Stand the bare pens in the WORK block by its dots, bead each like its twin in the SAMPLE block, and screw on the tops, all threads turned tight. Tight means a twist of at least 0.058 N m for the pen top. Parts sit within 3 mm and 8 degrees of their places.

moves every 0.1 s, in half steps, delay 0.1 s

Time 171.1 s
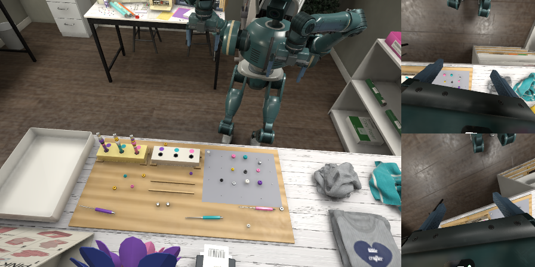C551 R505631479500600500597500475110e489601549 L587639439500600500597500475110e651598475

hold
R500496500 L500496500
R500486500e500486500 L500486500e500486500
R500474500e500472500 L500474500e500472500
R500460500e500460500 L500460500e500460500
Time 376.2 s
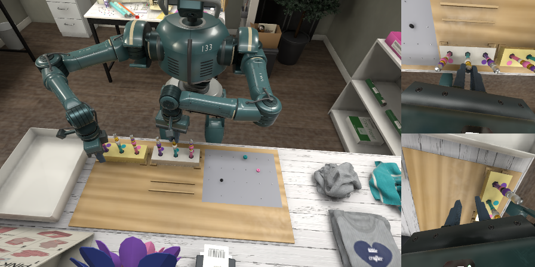C551 R413680367500600500466500594032e368626427 L479674382500600500411500545014e554626379

L500506500500624500500
L500504500500624500500
L500504500498622500500
L500504500498622502500
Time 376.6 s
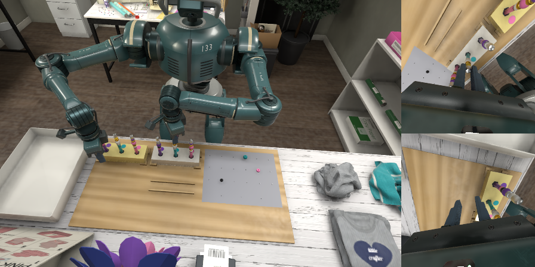C551 R413680367500600500466500594032e368626427 L479674382500600500469500595014e554625379

L502504500500622500500
L502504500500624500500
L500504500500622500500
L500504500498624500500
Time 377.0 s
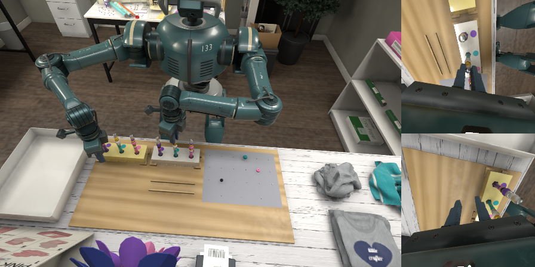C551 R413680367500600500466500594032e368626427 L479674382500600500553500585014e554625379

L500504498498622500500
L500504498500622500500
L500504498500624500500
L500504500498624500500
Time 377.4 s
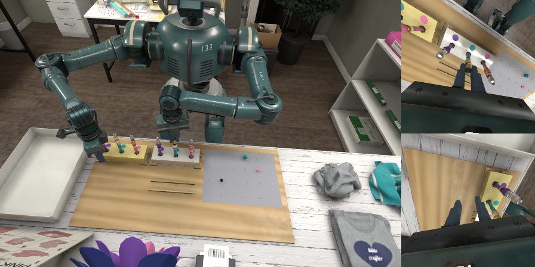C551 R413679367500600500466500594032e368626427 L479674382500600500599500512014e554624379

L500504500498622500500
L500504500500622500500
L500504500500624500500
L500504500500622502500
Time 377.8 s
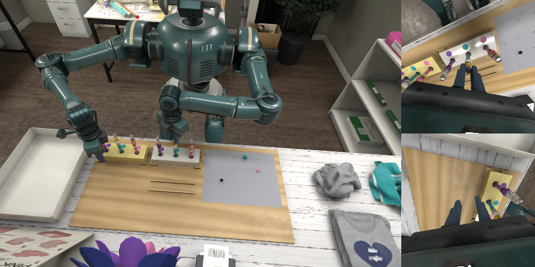C551 R413679367500600500466500594032e368626427 L479674382500600500571500430014e554624379

L500504500498596502500
L500504500498550500500
hold
hold
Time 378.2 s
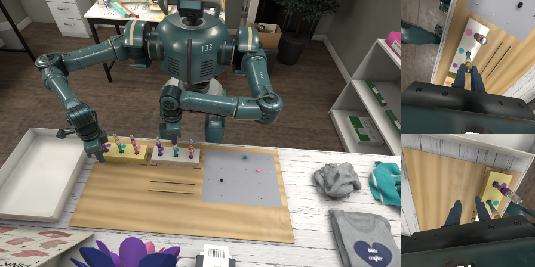C551 R413679367500600500466500594032e368626427 L479674382500600500514500401014e554624379

hold
L502504498500500500512
hold
L500502500
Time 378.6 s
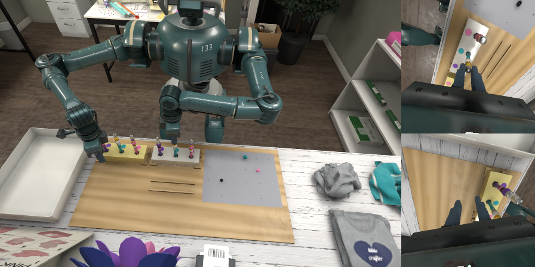C551 R413680367500600500466500594032e368626427 L479674382500600500512500401020e554624379

hold
L500500500500472500500
L500498500502426500500
L500496500502392500500
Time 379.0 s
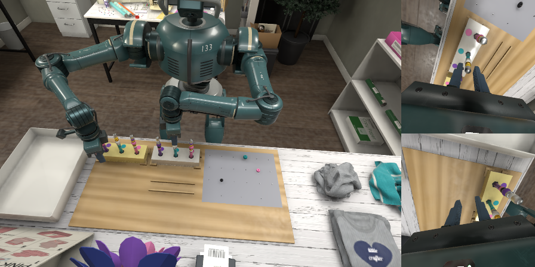C551 R413680366500600500466500594032e368626427 L479675382500600500527500404026e555624379

L500496500500380500500
L500498500500376498500
L500500500502376500500
L500500500502378500500
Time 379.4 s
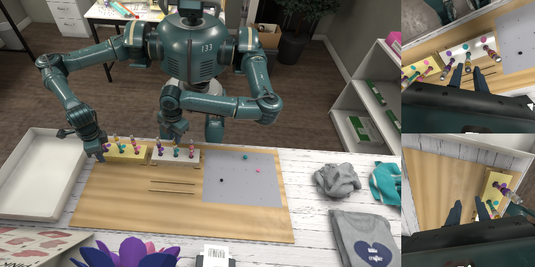C551 R413679366500600500466500594032e368626427 L479674382500600500586500448026e554624379

L500500500500376500500
L500500500500376500500
L500500500502378500500
L500500500502378500500
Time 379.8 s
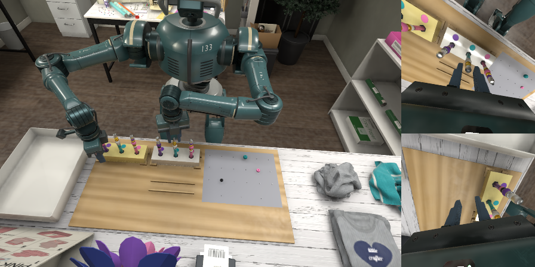C551 R413680366500600500466500594032e368626427 L479674382500600500594500535026e554624379

L500500500502378498500
L500500500500376498500
L500500500500378500500
L500500500500378500500
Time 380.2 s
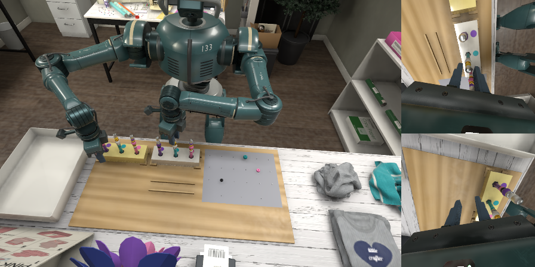C551 R413680366500600500466500594032e368626427 L479674382500600500532500595026e554624379

L500500500500378500500
L500500500500376500500
L500500500502376500500
L500500500502376500500
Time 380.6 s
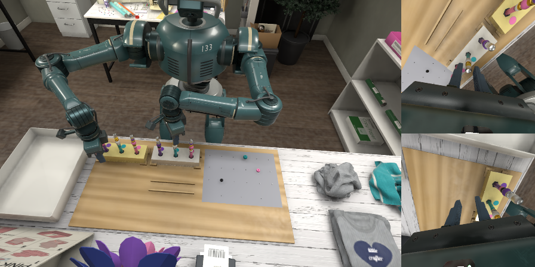C551 R413680366500600500466500594032e368626427 L479674382500600500438500578026e554625379

L500500500500378500500
L500500500500378500500
L500500500502376500500
L500500500502378500500
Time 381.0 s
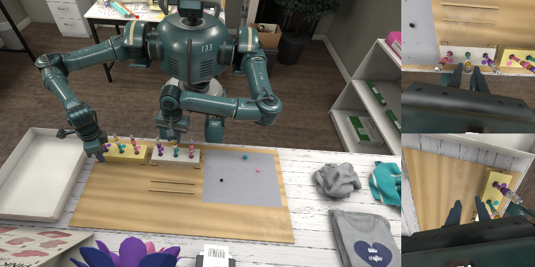C551 R413680366500600500466500594032e368626427 L479674382500600500401500512026e554625379

L500500500502376498500
L500500500500378498500
L500500500500376500500
L500500500500404500500
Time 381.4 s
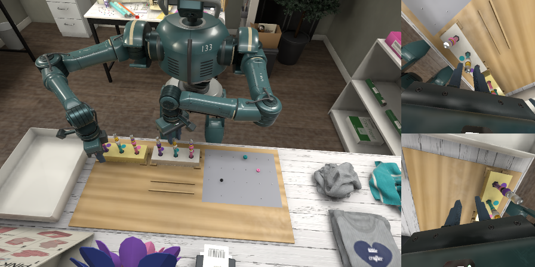C551 R413680366500600500466500594032e368626427 L479674382500600500429500430026e554626379

L500500500502450500500
hold
hold
L500500500500500500484
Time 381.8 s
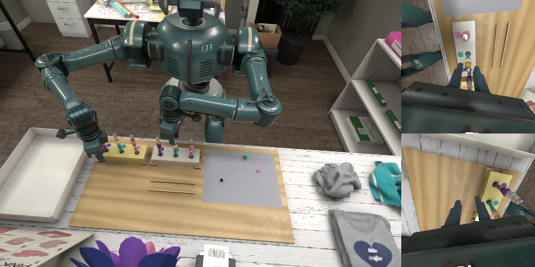C551 R413680366500600500466500594032e368626427 L479674382500600501465500406026e554626379

hold
hold
hold
hold
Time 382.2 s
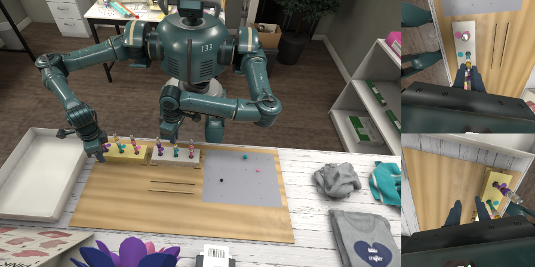C551 R413680366500600500466500594032e368626427 L479674382500600501466500406014e554626379

hold
L500500500500510500495
L500502500498550500500
L500502500498594500500
L500504500498616500500
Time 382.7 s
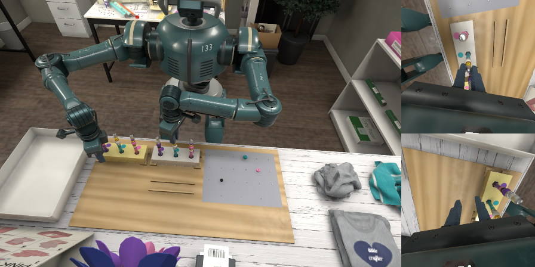C551 R413680366500600500466500594032e368626427 L479674382500600500452500412014e554626379

L500506498500622500500
L500506498500622500500
L500506500500622500500
L500506500498622502500
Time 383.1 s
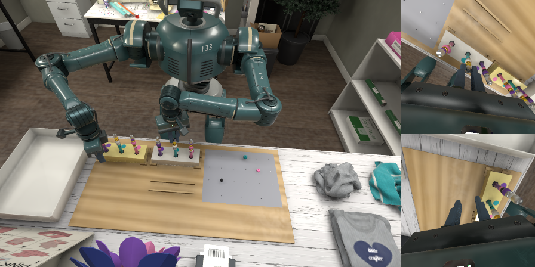C551 R413679367500600500466500594032e368626427 L479674382500600500402500480014e554626379

L500506500498624502500
L500506500500622500500
L500506500500622500500
L500506500500622500500
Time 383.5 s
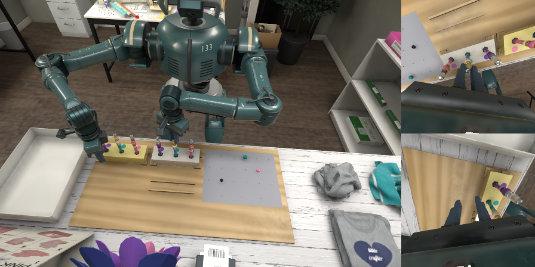C551 R413680367500600500466500594032e368626427 L479674382500600500430500572014e554625379

L502506500500622500500
L502506500500624500500
L500506500498624500500
L500506500498622500500
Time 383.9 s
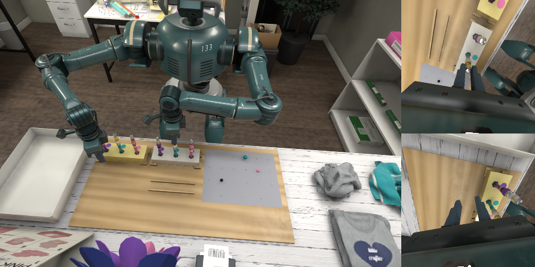C551 R413680367500600500466500594032e368626427 L479674382500600500501500600014e554624379

L500506500500622500500
L502506500500624500500
L502506500500622500500
L502506500500624500500
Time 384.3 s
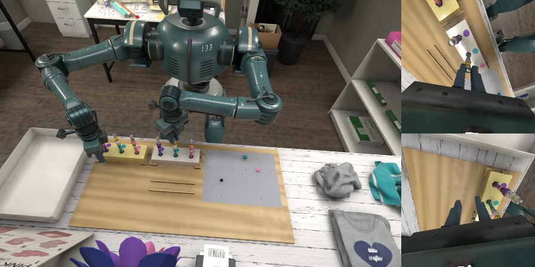C551 R413680367500600500466500594032e368626427 L479674382500600500585500553014e554624379

L500506500500622500500
L500506500498622500500
L500506500498622500500
L500506500500622500500
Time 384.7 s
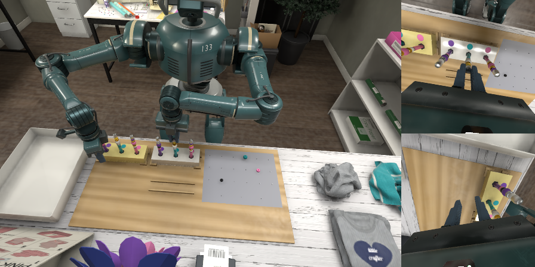C551 R413679367500600500466500594032e368626427 L479674382500600500598500478014e554624379

L500506500500622500500
L502506500500624500500
L502504500500616500500
L500504500500574500500
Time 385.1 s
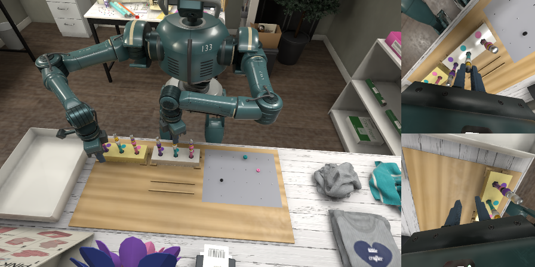C551 R413679367500600500466500594032e368626427 L479674382500600500544500410014e554623379

hold
L500504500500504500500
hold
L500504500500500500512
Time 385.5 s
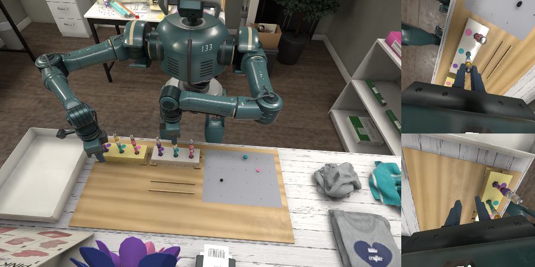C551 R413679367500600500466500594032e368626427 L479674382500600500513500401014e554623379

hold
L500504500
hold
L500500500500490500500
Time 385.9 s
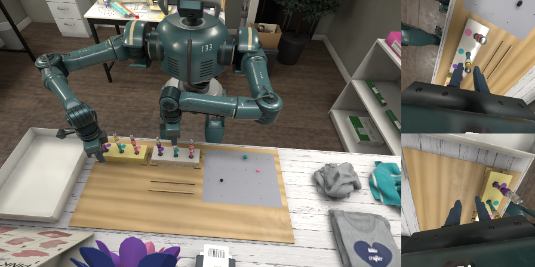C551 R413680366500600500466500594032e368626427 L479675382500600500513500401026e554624379

L500498500500450500500
L500496500500406500500
L500496500500384500500
L500498498500378500500
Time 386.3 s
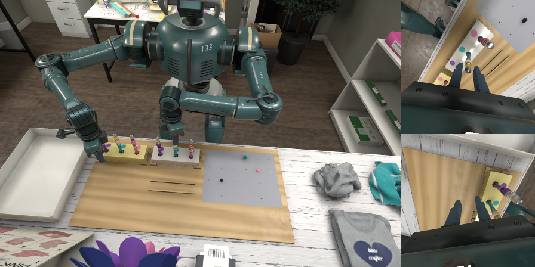C551 R413679366500600500466500594032e368626427 L479674382500600500555500417026e554623379

L500498498502378500500
L500500500502376500500
L500500500502376500500
L500500500500378498500
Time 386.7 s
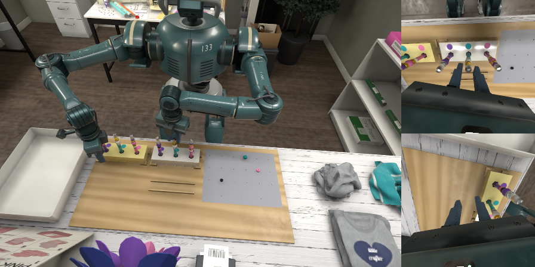C551 R413680366500600500466500594032e368626427 L479674382500600500598500480026e554624379

L500500500500378498500
L500500500500376500500
L500500500502378500500
L500500500502376500500
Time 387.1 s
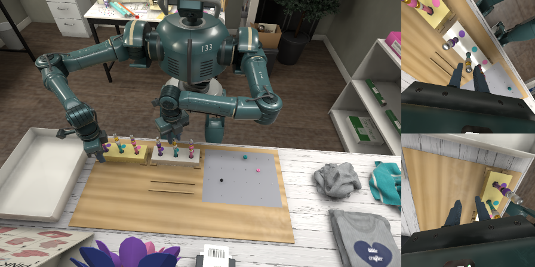C551 R413680366500600500466500594032e368626427 L479674382500600500578500563026e554624379

L500500500500378500500
L500500500500378500500
L500500500500378500500
L500500500502378500500
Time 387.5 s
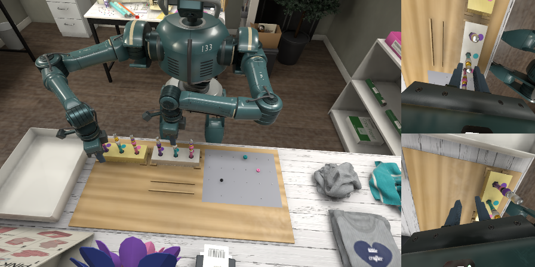C551 R413680367500600500466500594032e368626427 L479674382500600500488500599026e554624379

L500500502502378500500
L502500500500378498500
L500500500500378498500
L500500500500376500500
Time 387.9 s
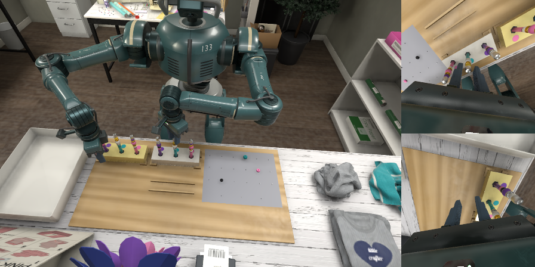C551 R413680366500600500466500594032e368626427 L479674382500600500422500563026e554624379

L500500500502378500500
L500500500502376500500
L500500500500376500500
L500500500500378500500
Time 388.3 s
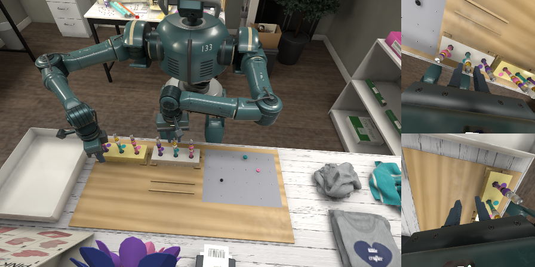C551 R413680366500600500466500594032e368626427 L479674382500600500402500478026e554625379

L500500500502378500500
L500500500502384500500
L500502500500428500500
L500502500500474500500
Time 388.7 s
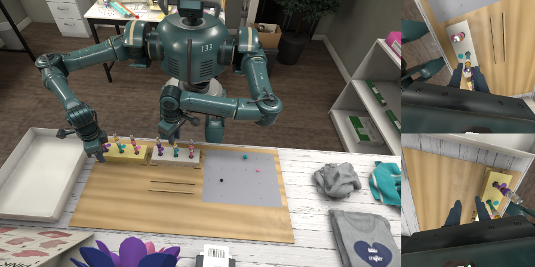C551 R413680366500600500466500594032e368626427 L479674382499600500461500408026e555626379

L500500500
hold
L500500500500500500484
hold
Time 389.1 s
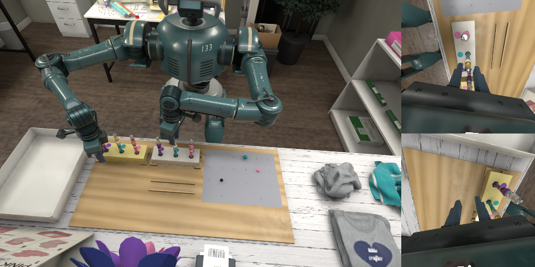C551 R413680366500600500466500594032e368626427 L479674382499600500465500406026e555626379

hold
hold
L500500500500508500500
L500502500500550500500
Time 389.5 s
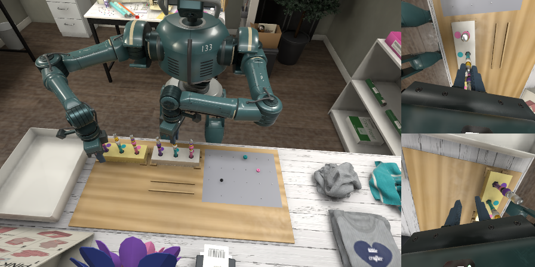C551 R413680366500600500466500594032e368626427 L479674382499600500463500407013e555626379

L500502500500594500495
L500504500498618500504
L500506500498622500500
L500506500498624500500
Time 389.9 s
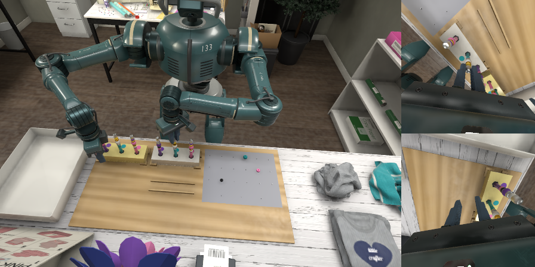C551 R413679367500600500466500594032e368626427 L479674382500600500409500459013e554625379

L500506500500622500500
L500506500500622500500
L500506500498622500500
L500506500498624500500
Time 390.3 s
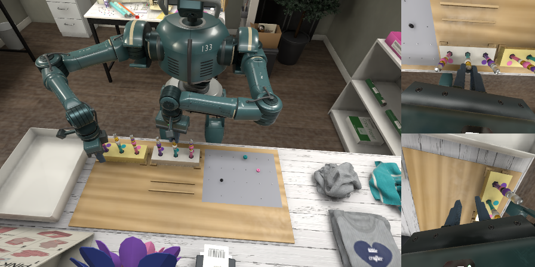C551 R413680367500600500466500594032e368626427 L479674382500600500406500534013e554625379

L500506500500624500500
L500506500500622500500
L502506500500622500500
L502506500498622500500
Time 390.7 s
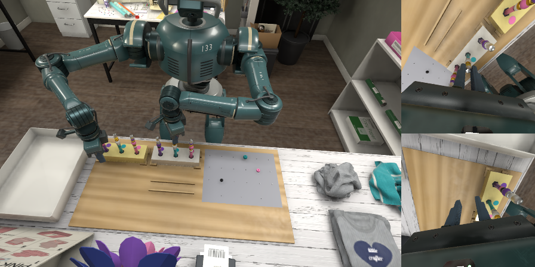C551 R413680367500600500466500594032e368626427 L479674382500600500468500595013e554624379

L502506500498624500500
L500506500500624500500
L500504500500624500500
L500504500500622500500
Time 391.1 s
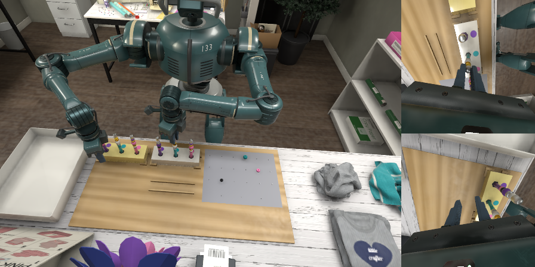C551 R413679367500600500466500594032e368626427 L479674382500600500553500585013e554624379

L502504500498622500500
L500506500498622500500
L500506498500622500500
L500504498500622500500
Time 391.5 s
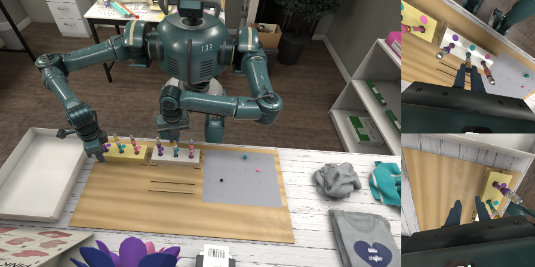C551 R413679367500600500466500594032e368626427 L479674382500600500600500501013e554623379

L500504500498624500500
L500504500498624500500
L500504500500622500500
L500504500500622500500
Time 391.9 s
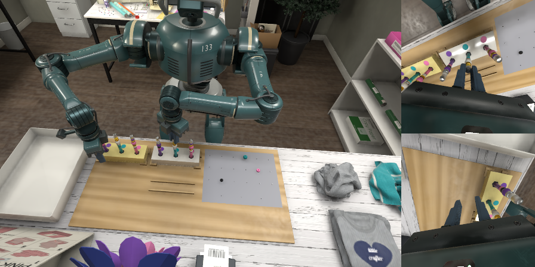C551 R413679367500600500466500594032e368626427 L479674382500600500571500430013e554623379

L500504500500614500500
L500504500498574500500
hold
L500504500500504500500
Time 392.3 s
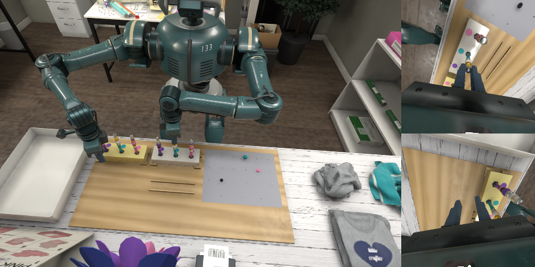C551 R413679367500600500466500594032e368626427 L479674382500600500513500401013e554623379

hold
L500504500500500500512
hold
hold
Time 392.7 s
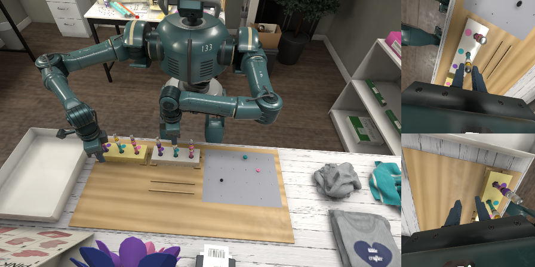C551 R413680366500600500466500594032e368626427 L479675382500600500513500401023e554623379

hold
L500500500500490500500
L500498500500450500500
L500498500502406500500
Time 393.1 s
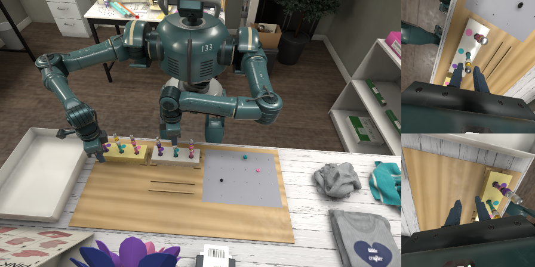C551 R413680366500600500466500594032e368626427 L479675382500600500527500404025e554623379

L500496500502384500500
L500498498500376500500
L500498498500376500500
L500500500500378500500
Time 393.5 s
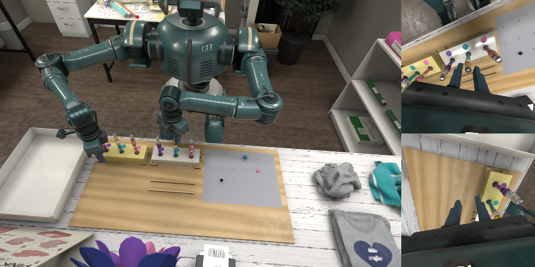C551 R413680366500600500466500594032e368626427 L479674382500600500586500449025e554623379

L500500500502378500500
L500500500502378500500
L500500500502376500500
L500500500500376498500
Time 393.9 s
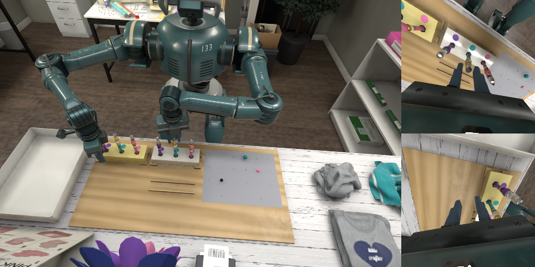C551 R413680366500600500466500594032e368626427 L479674382500600500594500535025e554624379

L500500500500378498500
L500500500500378500500
L502500500500378500500
L500500500502378500500
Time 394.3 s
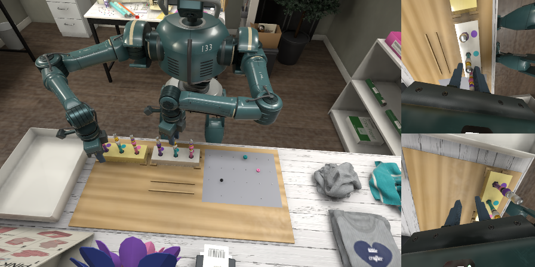C551 R413680366500600500466500594032e368626427 L479674382500600500532500595025e554624379

L500500500502378500500
L500500500500378500500
L500500500500376500500
L500500500500378500500
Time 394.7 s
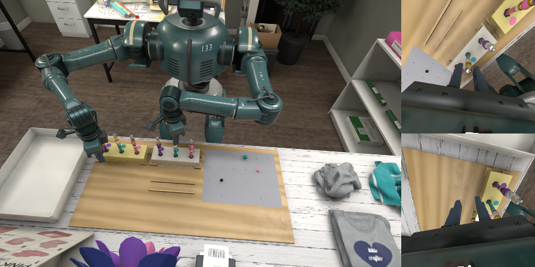C551 R413680366500600500466500594032e368626427 L479674382500600500447500585025e554624379

L500500500502376500500
L500500500502376498500
L500500500502376498500
L500500502500378500500
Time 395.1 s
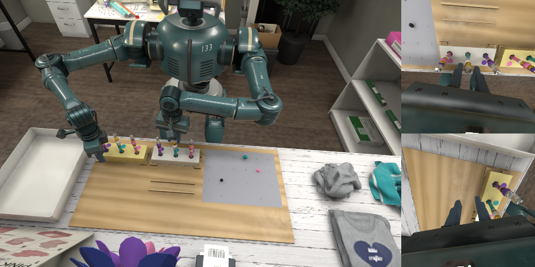C551 R413680366500600500466500594032e368626427 L479674382500600500401500511025e554625379

L500500500500378500500
L500500500502378500500
L500500500502376500500
L500500500500384500500
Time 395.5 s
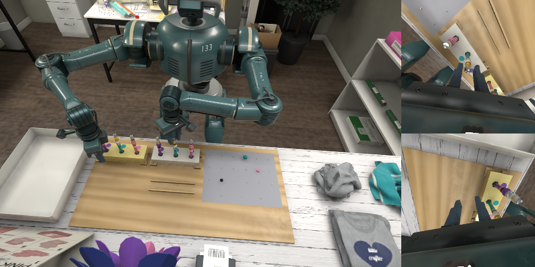C551 R413680366500600500466500594032e368626427 L479674382500600500428500430025e554625379

L500500500500426498500
hold
L500500500500496500500
hold
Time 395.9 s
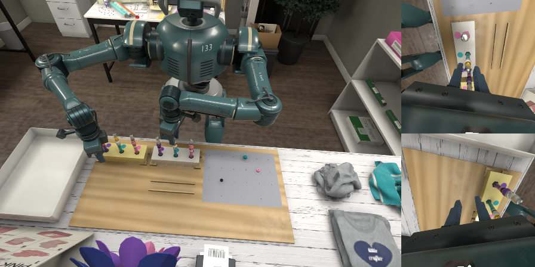C551 R413680366500600500466500594032e368626427 L479674382500600500465500406025e554625379

hold
L500500500500500500484
hold
hold
